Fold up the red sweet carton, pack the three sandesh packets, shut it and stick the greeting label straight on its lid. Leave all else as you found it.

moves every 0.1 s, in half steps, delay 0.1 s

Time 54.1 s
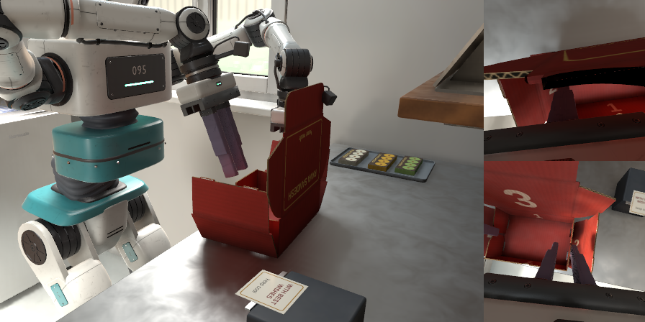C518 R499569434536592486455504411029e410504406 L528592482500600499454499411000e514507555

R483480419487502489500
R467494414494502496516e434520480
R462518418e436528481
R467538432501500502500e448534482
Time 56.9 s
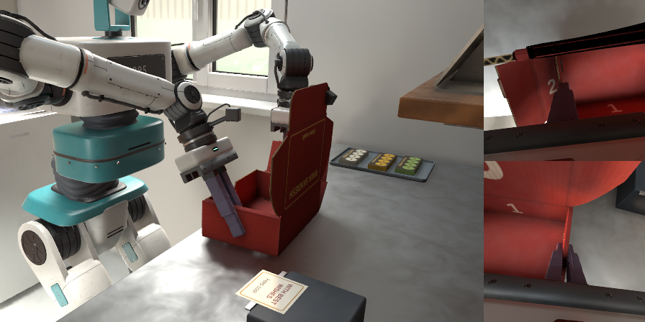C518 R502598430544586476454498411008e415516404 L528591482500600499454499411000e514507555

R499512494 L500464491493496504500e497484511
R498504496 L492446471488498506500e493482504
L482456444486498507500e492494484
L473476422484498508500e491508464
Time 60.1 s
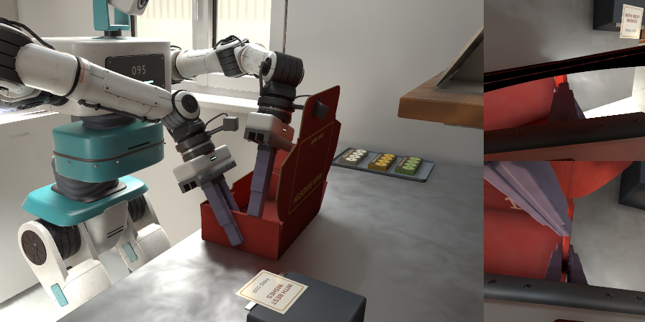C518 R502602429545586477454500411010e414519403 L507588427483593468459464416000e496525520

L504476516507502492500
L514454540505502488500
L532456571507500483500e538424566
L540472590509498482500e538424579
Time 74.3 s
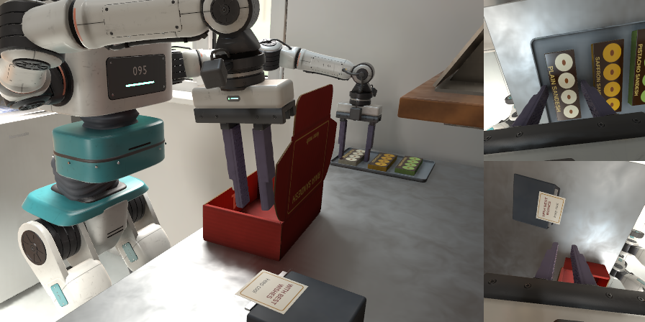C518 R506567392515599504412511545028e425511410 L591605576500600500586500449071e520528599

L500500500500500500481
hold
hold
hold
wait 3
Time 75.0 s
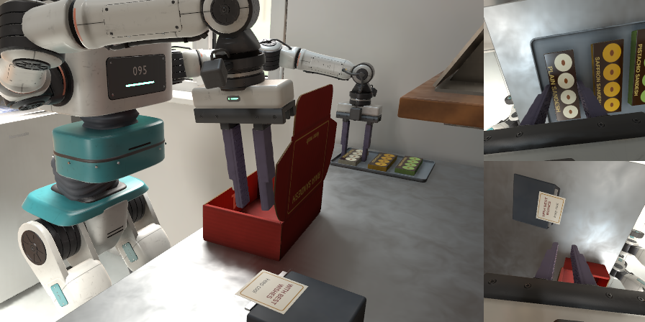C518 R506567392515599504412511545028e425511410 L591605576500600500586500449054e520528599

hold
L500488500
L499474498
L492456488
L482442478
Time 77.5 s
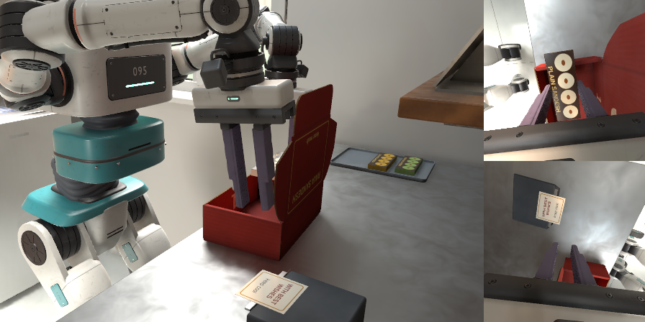C518 R506567392515599504412511545028e424511410 L519581471500600500589500454054e510505548

L477550442
L488564468
L497572486e500528482
L501570497
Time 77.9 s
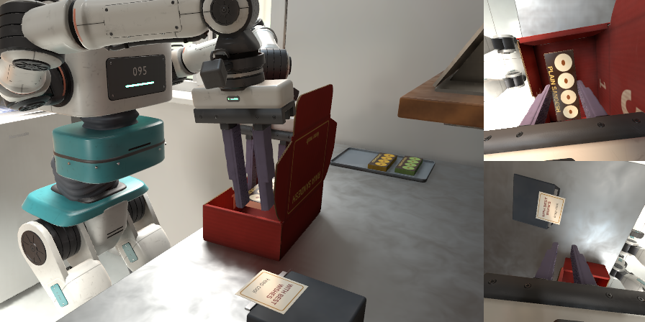C518 R506567392515599504412511545028e424511410 L514595460500600500589500454054e506515534

L500556500500500500500
L501542502
L500524500
L501512502
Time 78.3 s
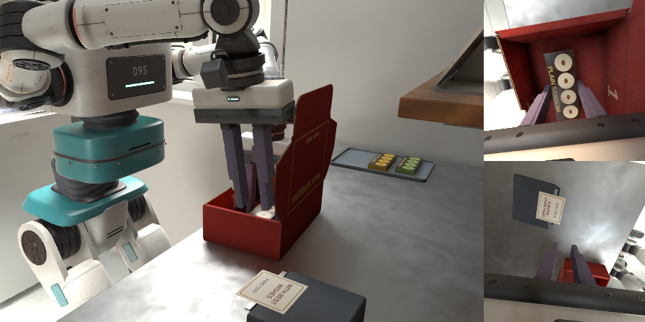C518 R506568392515599504412511545028e424511410 L514605460500600500589500454054e506519532

hold
hold
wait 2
L500502500500500500512
hold
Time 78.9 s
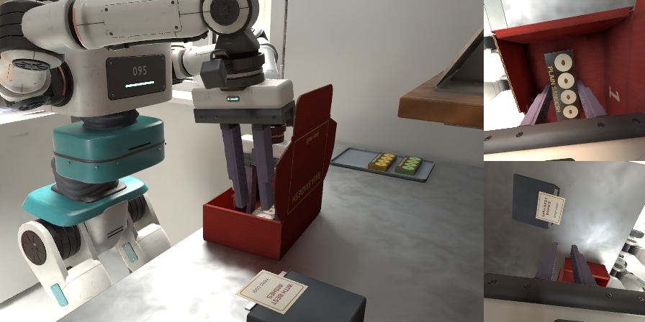C518 R506567392515599504412511545028e424511410 L514605460500600500589500454054e507519533

hold
hold
L500490500
L500474500
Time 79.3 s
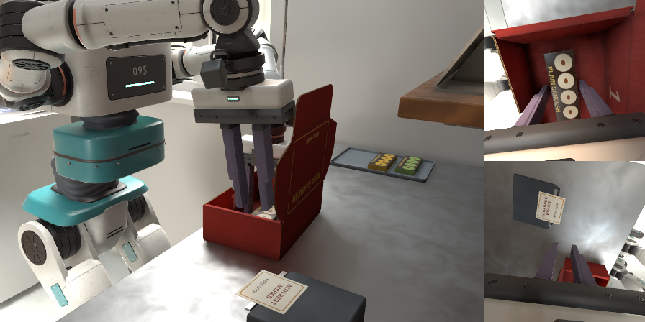C518 R506568392515599504412511545028e424511410 L514605460500600500589500454066e507519533

L502446499
L500420500
L500410509500500500503
L504418525
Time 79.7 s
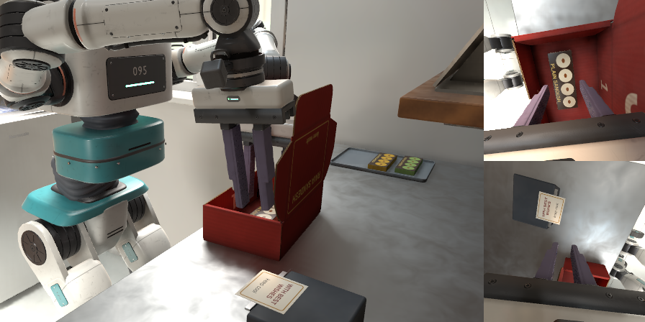C518 R506567392515599504412511545028e424511410 L514592461500600500589500454066e506514534

L511436548
L517454572
L519466589
L519472594e520466591
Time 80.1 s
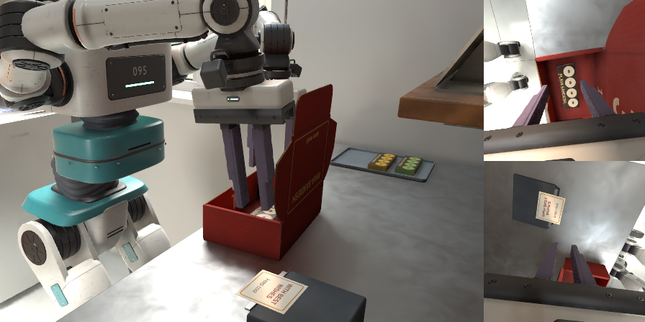C518 R506568392515599504412511545028e424511410 L517579473501600500589499454069e509505545

L520476595
L521482597
L520488600
L518492601
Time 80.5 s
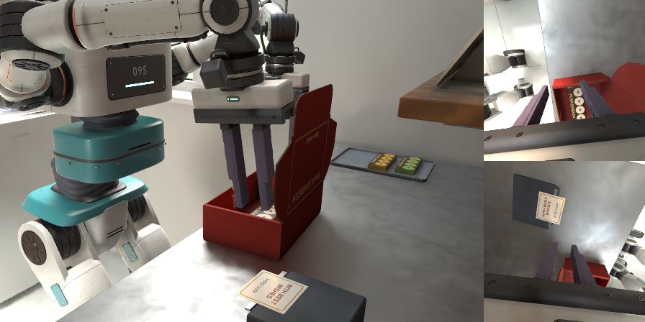C518 R506568392515599504412511545028e424511410 L522574497500600499589499454069e513499572

L517494599
L519494598e495502590
L519494598e489506589
L518494596e486512586
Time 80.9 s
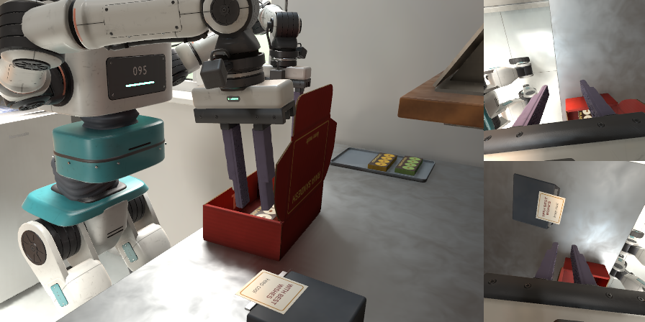C518 R506567392515599504412511545028e424511410 L526572516500600499589499454069e513500588

L515496582
L510498558
L506498533
L502498513
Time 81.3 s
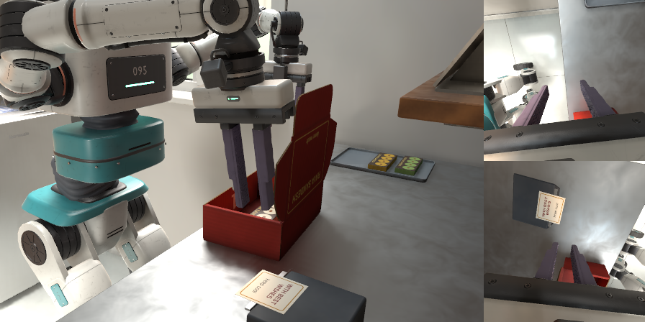C518 R506567392515599504412511545028e424511410 L528572532500600499589500454069e510503605

L501500502
hold
L500500500
B500500496
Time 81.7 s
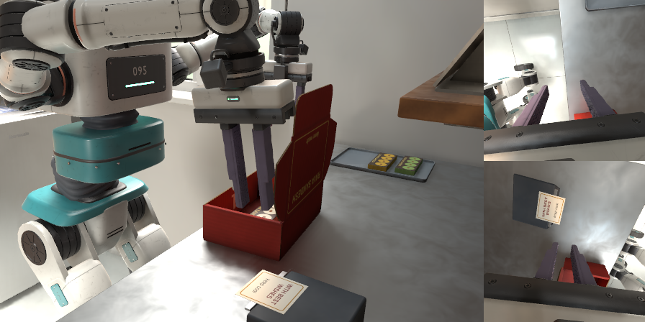C518 R506567392515599504412511545028e424511410 L529571533500600500589500454069e510504606

B500500484
B500500467
R498502496 L500500496 B500500451
R495500496 B500500441
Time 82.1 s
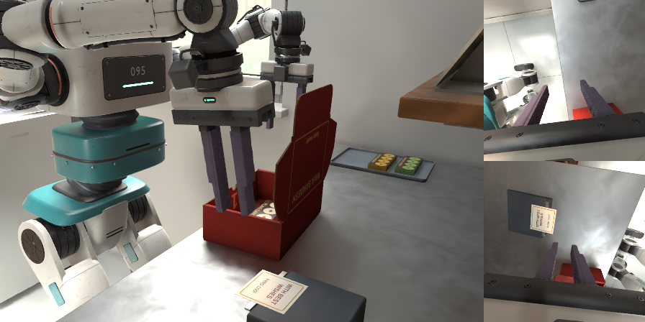C518 R496567386515599503415511551028e418511409 L528571524500600500586500448069e514504600

R496500497 B500500436
B500500437
B500500443
B500500453
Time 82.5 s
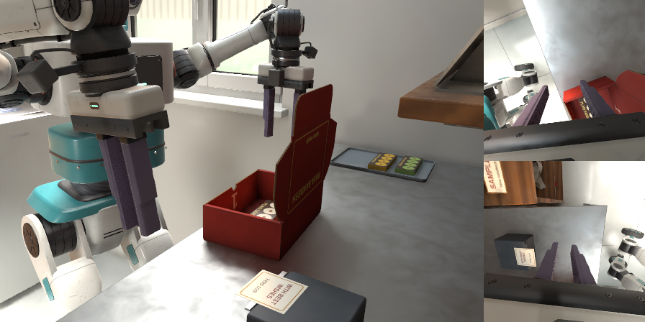C518 R463568369516599500428512568028e389511409 L524571498500600500573500431069e527503573

B500500468
R503500501 L501500502 B500500485
R505500502 L502500504
hold
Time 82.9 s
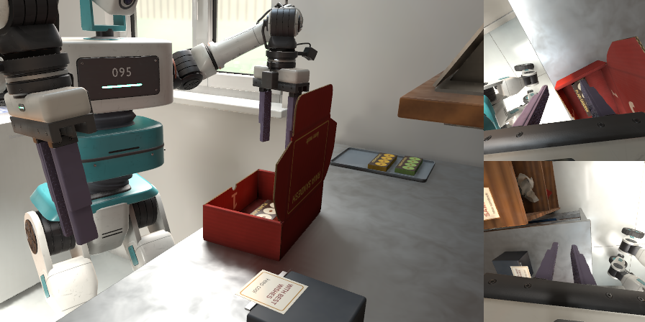C518 R453568366516599499432512572028e382511411 L522571491500600500568500427069e529503566

R501500502
hold
hold
hold
L514508513502498499500
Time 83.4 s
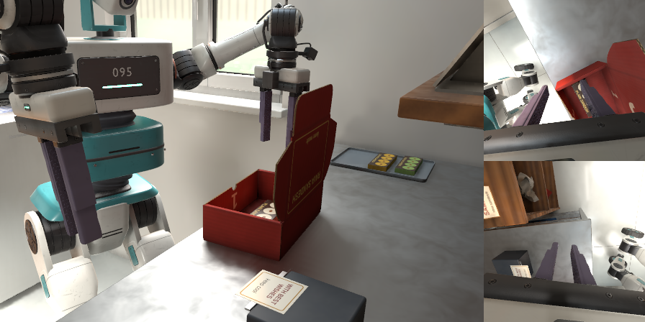C518 R454568367515599499432511572028e383511411 L522571492500600500568500427069e529504566

L530516527
L552524549504496498500
L572528566505492497503
L585524573507490496500e502530555
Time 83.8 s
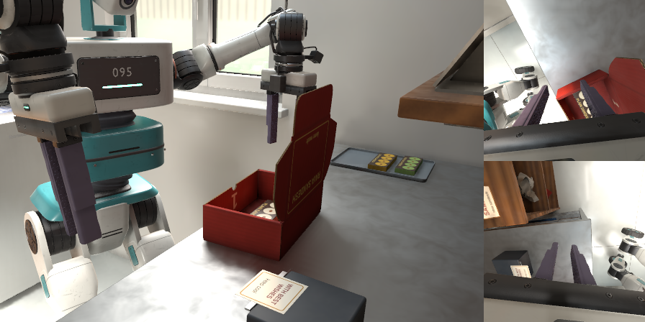C518 R454568367515599499432511572028e383511411 L531575500501600502570501429069e530509575

L593516576508492494500e497524551
L597506576508492494500e496522545
L600504577506492495500e497524538
L600502577506492495500e497524533
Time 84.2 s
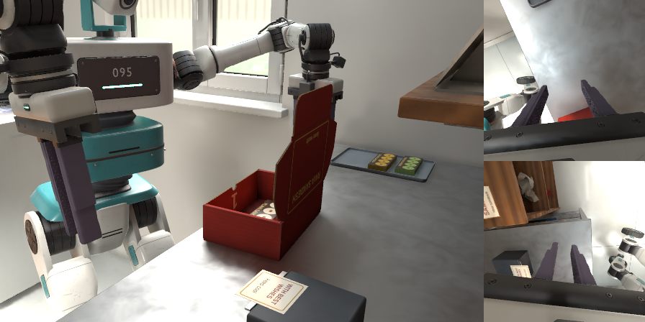C518 R454567367516599499432511572028e383511411 L551578516504600507575502434072e530515585

L600502577508492494500e498516521
L599504575508492494500e500516513
L599504575507490492500e504522507
L600510577507490492500e504518503
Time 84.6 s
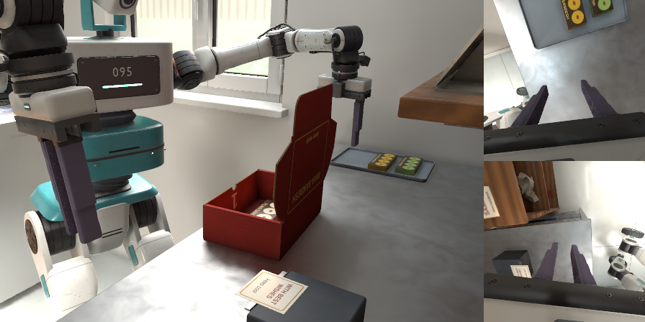C518 R454567367516599499432511572028e383511411 L570579531506599511579502438072e529518589

L598516578507492492500e504512498
L593524576507492492500
L590534575507492492503
L589538573507492492500
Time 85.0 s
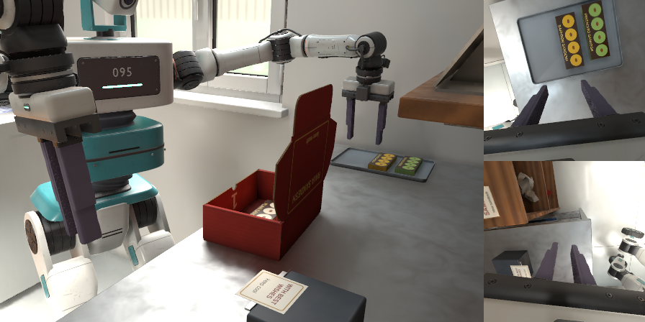C518 R454568367515599499432511572028e383511411 L591583548509598517583502444072e530522589

L582538568505492493500
L565528552504496494500
L544518533504498494500
L523508513
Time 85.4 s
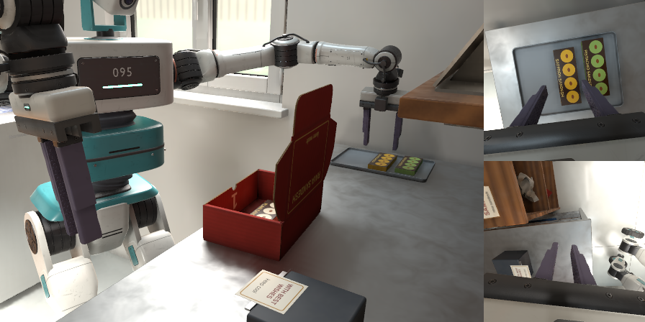C518 R454568367515599499432511572028e383511411 L608591564511597521586501449075e533524583

L508502503
hold
hold
hold
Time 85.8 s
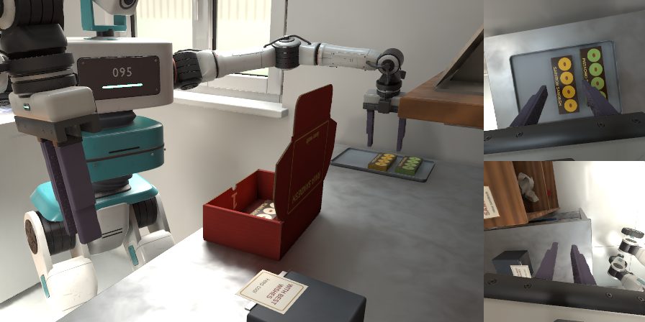C518 R454567367515599499432511572028e383511411 L611592565513597522586500449075e533525581

hold
L500516500500500500493
L498534501
L498548501e503526505
L498552501
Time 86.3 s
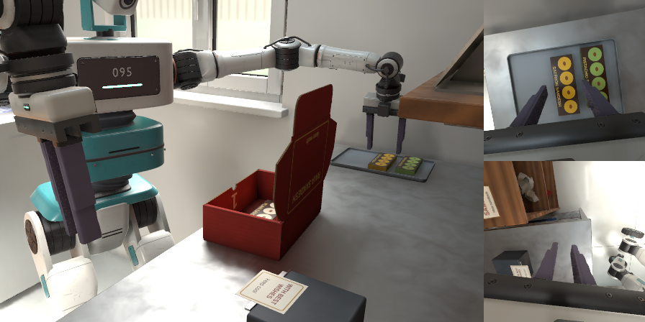C518 R454568367515599499432511572028e383511411 L610595565513597522586500449075e533526582

L498540501
L500522500
L500510500
hold
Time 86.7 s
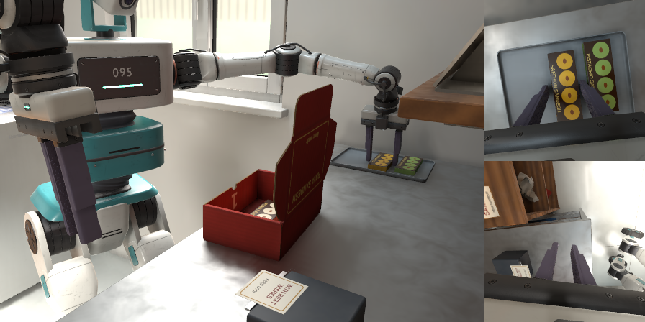C518 R454568367515599499432511572028e383511411 L610604566513597522586500449068e534530582

hold
L500500500500500500484
hold
hold
hold
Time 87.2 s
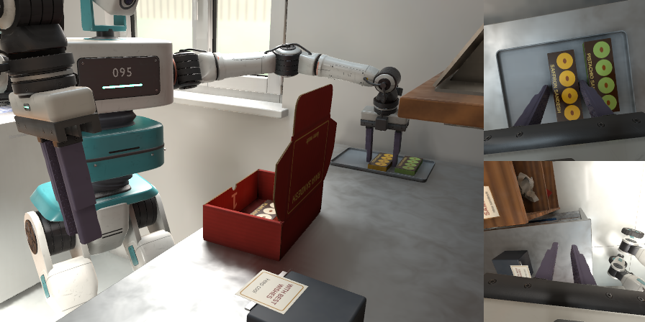C518 R454568367515599499432511572028e383511411 L610604566513597522586500449056e534530582

hold
hold
L500488500
L499474498
L491456491
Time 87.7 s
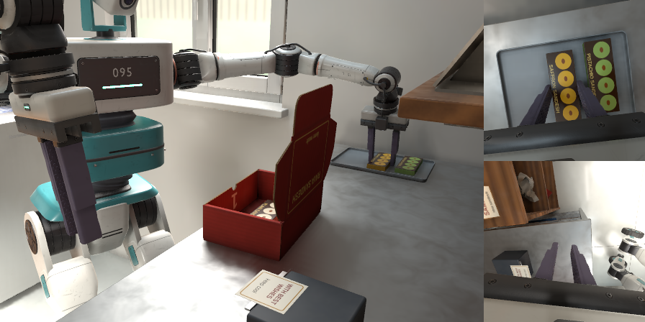C518 R454568367515599499432511572028e383511411 L610603566513597522586500449054e534530583

L478444484
L456438471500498500500
L436438459
L416442446501498502500
